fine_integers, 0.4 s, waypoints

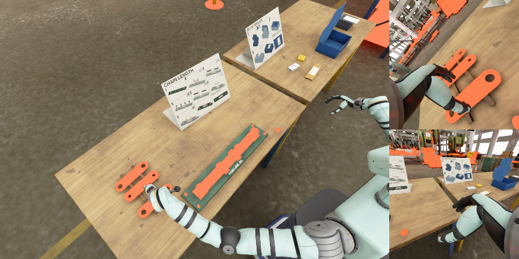R 468 -352 1051, 37 53 -76, 82 -57 0, 67, tips 12 -1 104, 18 79 105, 3 79 105. L 581 623 932, 0 -3 -100, -96 -26 1, 67, tips 13 0 104, 17 -79 106, 3 -79 105. Base. Camera 194 657 1916, 49 -31 -81, -54 -84 0
46799,-35246,105089,-23814,-12443,-8732,6715,1244,-55,10412,1773,7930,10533,347,7909,10517,58139,62303,93157,24792,-18918,245,6685,1285,42,10430,1738,-7901,10554,323,-7905,10538,0,0,0

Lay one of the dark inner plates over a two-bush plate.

46778,-35258,105097,-23806,-12438,-8733,6757,1227,-53,10408,1770,7940,10531,351,7935,10484,58188,62813,91965,24947,-19080,49,6685,1312,78,10500,1734,-7884,10556,319,-7976,10485,3,0,0
